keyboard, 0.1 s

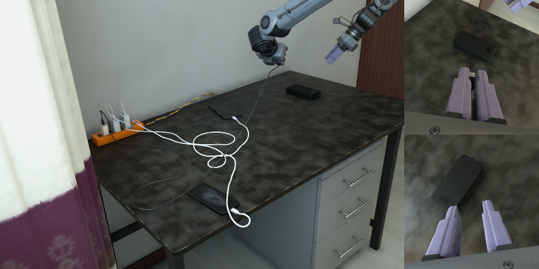R 506 483 1593, -62 77 10, 16 1 99, 30. L 261 415 1394, 44 57 69, 84 0 -54, 10. Base. Camera 1380, -3 45 89, 100 7 0

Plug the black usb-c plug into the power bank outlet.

L> x10 B -3 -5 -0.2
